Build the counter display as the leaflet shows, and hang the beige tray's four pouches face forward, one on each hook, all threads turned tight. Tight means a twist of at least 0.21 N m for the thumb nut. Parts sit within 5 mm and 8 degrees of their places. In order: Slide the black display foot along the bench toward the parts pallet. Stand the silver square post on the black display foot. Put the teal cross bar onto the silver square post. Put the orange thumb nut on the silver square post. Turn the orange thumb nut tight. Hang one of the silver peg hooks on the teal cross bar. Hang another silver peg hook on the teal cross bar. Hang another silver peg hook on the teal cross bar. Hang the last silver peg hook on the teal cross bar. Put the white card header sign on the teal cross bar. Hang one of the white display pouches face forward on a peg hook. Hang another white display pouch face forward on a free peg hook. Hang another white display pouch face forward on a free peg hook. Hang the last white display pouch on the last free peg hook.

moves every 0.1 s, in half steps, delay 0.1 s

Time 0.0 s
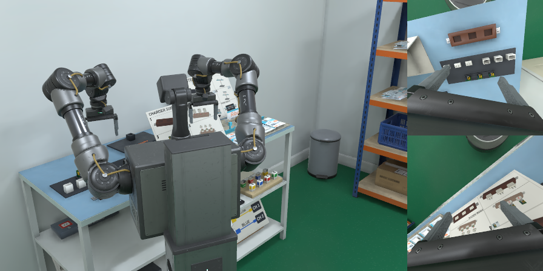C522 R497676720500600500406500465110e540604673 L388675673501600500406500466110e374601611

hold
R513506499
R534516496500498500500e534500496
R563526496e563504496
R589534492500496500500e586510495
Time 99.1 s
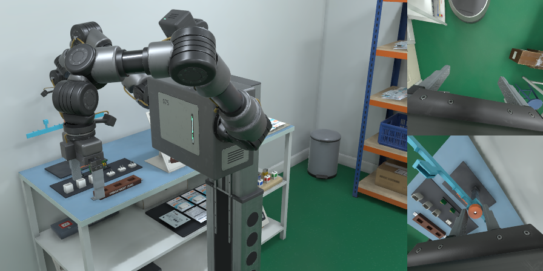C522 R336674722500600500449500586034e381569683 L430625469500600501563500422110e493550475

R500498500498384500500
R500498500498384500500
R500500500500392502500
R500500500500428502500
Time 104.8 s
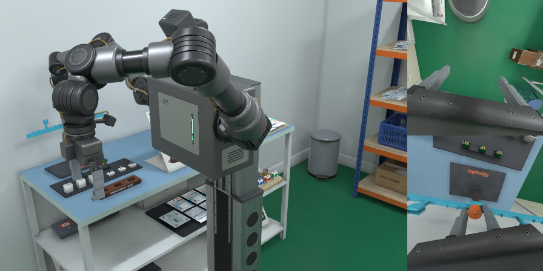C522 R336675722500600500486500401034e394584706 L430625469500600501563500422110e493550475

R500500500500384502500
R500500500500384502500
R500498500500382500500
R500498500500384500500
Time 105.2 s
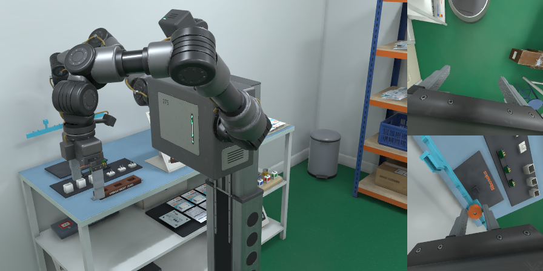C522 R336675722500600500563500423034e393579703 L430625469500600501563500422110e493550475

R500500500500384500500e488470474
R500500500500382500500
R502500500500382500500
R500498500500382502500
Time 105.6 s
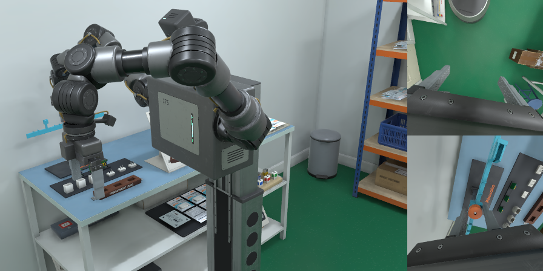C522 R336675722501600500600499493034e390574697 L430625469500600501563500422110e493550475

R500498500500382502500
R500498500500384500500
R500500500500382500500
R500500500500382502500
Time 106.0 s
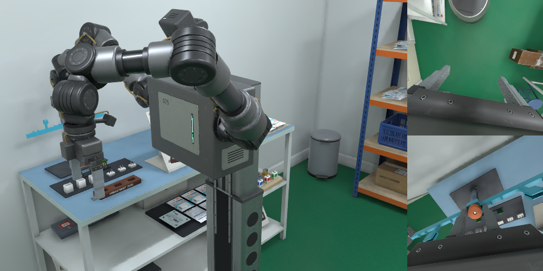C522 R336675722500600500572500569034e387570692 L430625469500600501563500422110e493550475

R502500499500384502500
R502498500500382500500
R500498500500384500500
R500500500500384500500e475500469
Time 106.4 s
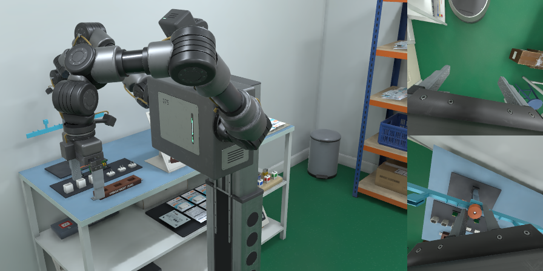C522 R336675722500600500499500600034e383569687 L430625469500600501563500422110e493550475

R500500500500384500500
R500500500500382500500
R500500500498382501500
R502500500498384501500
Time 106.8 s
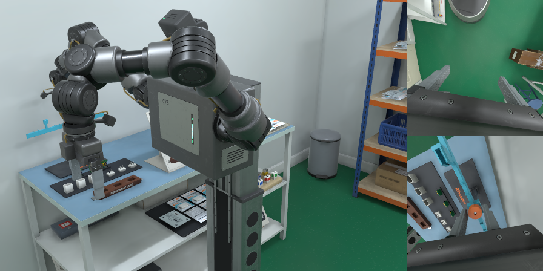C522 R336675722500600500426500567034e379570681 L430625469500600501563500422110e493550475

R500498500500384500500
R500498500500408500500
R500500500500452500500
R500500500500486500500
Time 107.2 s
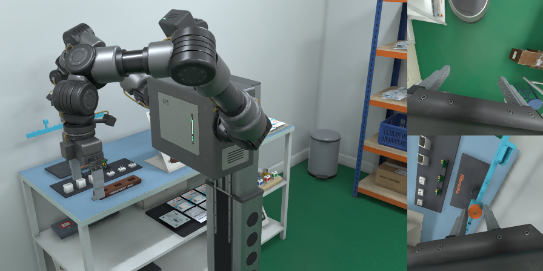C522 R336675722500600500401500511034e375571678 L430625469500600501563500422110e493550475

R500500500
R500500500500500500465
hold
hold
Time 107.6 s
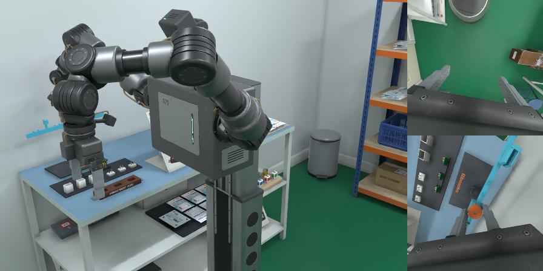C522 R336675722500600500401500511029e375572678 L430625469500600501563500422110e493550475

hold
hold
hold
R500498500500526500500
R500498500500570500500
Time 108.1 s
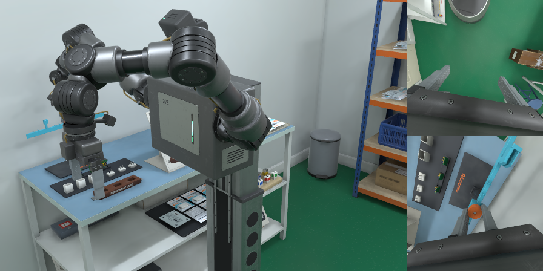C522 R336675722500600500401500516028e376571678 L430625469500600501563500422110e493550475

R502498500500604500500
R502498500500616502500
R502498500500618502500
R500498500500618500500
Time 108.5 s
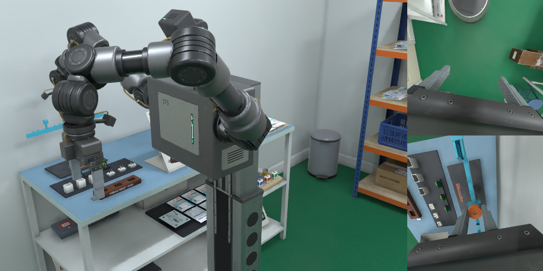C522 R336675722500600500440500580028e380569683 L430625469500600501563500422110e493550475

R500498498500616500500
R500498498502618500500
R500498500502618500500
R500498500500620500500
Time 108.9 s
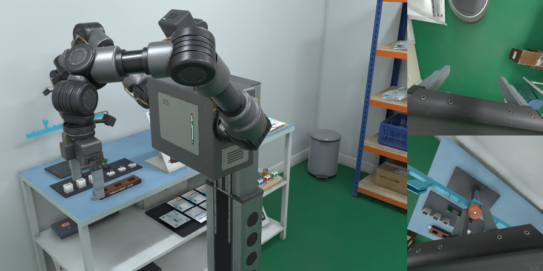C522 R336675722500600500518500598028e385569688 L430625469500600501563500422110e493550475

R500498500500618500500e515506522
R500498500500618500500
R500498500500618500500
R500498500500620500500
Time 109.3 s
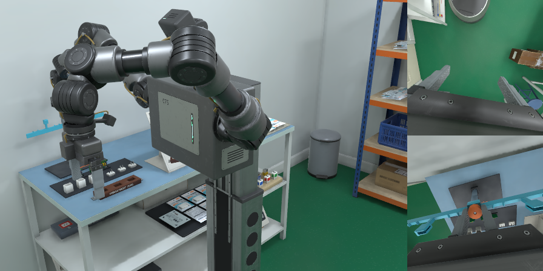C522 R336675722500600499585500553028e388571694 L430625469500600501563500422110e493550475

R502498500500618500500
R502498500500616500500
R500498498500618498500
R500498498500618498500
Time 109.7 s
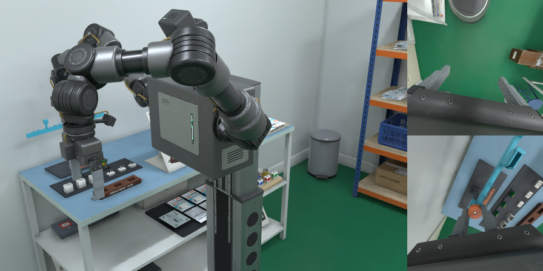C522 R336675722500600500597500474028e391575699 L430625469500600501563500422110e493550475

R500498498500618500500
R502498500500618500500e510522519
R502498500500618500500
R502498500500618500500
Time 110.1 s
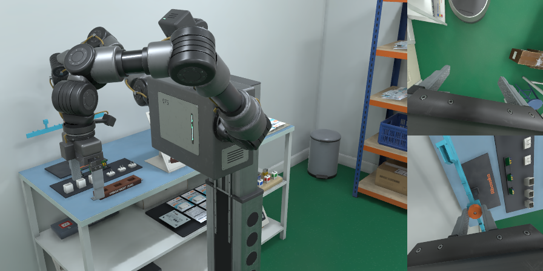C522 R336675722500600500546500411028e393580704 L430625469500600501563500422110e493550475

R500498498500600500500
R500498500500572500500
R500498498500548500500
R502498499500540500500
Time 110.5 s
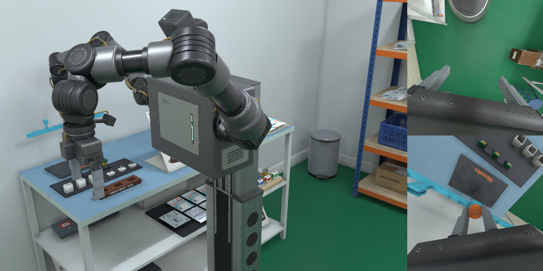C522 R336675722500600500493500400028e394584706 L430625469500600501563500422110e493550475

R502498500500540500500
R500498500498540500500
R500498500500556500500
R500498498500584500500
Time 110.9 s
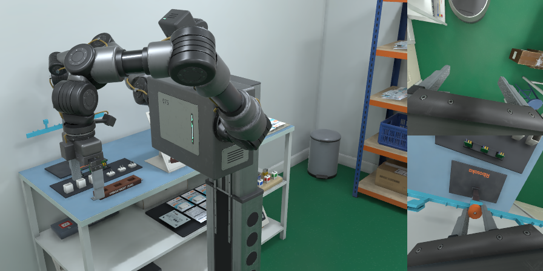C522 R336675722500600500462500407028e394587707 L430625469500600501563500422110e493550475

R502498499500606500500
R500498498500616500500
R500498500500592500500
R502498500500550500500
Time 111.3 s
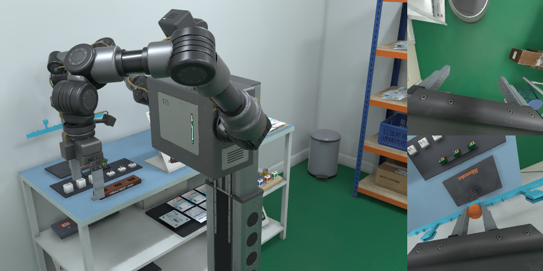C522 R336675722501600500410500456028e394592709 L430625469500600501563500422110e493550475

hold
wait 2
R500498500500500500510
R500498498500500500506
hold
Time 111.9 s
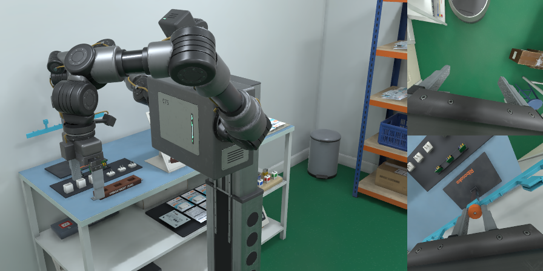C522 R336675722500600500407500462028e394592709 L430625469500600501563500422110e493550475

hold
R500500500500492500500
R500500500500456500500e501482494
R500500500500416500500
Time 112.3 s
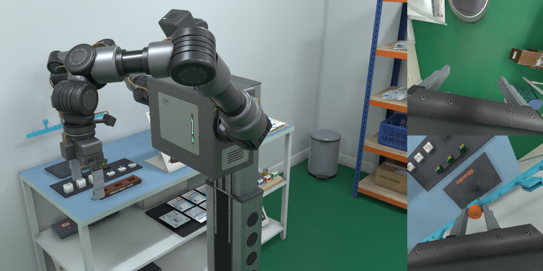C522 R336675722500600500409500458034e394591709 L430625469500600501563500422110e493550475

R502500500500392500500
R502498500500388502500
R500498500500388502500
R500498500500388500500
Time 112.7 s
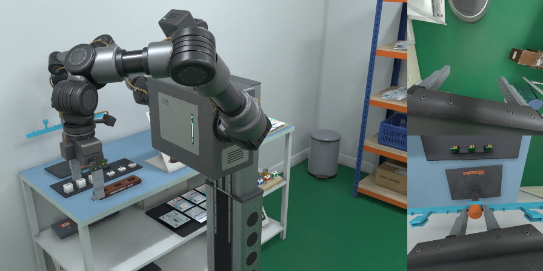C522 R336675722500600500461500408034e394586707 L430625469500600501563500422110e493550475

R500500500500388500500
R500500500500388500500
R500500500500388500500
R502500499500388500500e491468477
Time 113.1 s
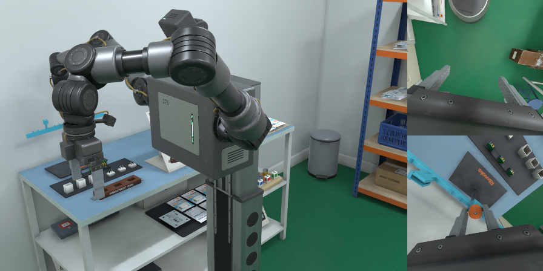C522 R336675722500600500538500407034e393581704 L430625469500600501563500422110e493550475

R500498500500390500500
R500498498500388500500
R500498500500388502500
R502500500500388502500
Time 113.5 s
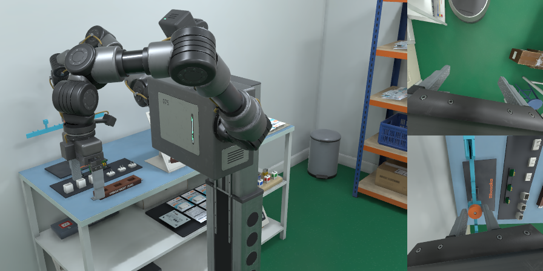C522 R336675722501600500592500461034e391575699 L430625469500600501563500422110e493550475

R500500500500388500500
R500500500500388500500
R500498500500388500500
R500500500500388502500
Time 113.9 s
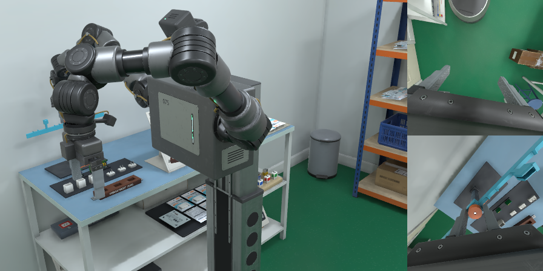C522 R336675722501600500593500538034e388572694 L430625469500600501563500422110e493550475

R500498500500390502500
R502498500500388500500
R502500500500388500500
R500500500500388500500e478494472
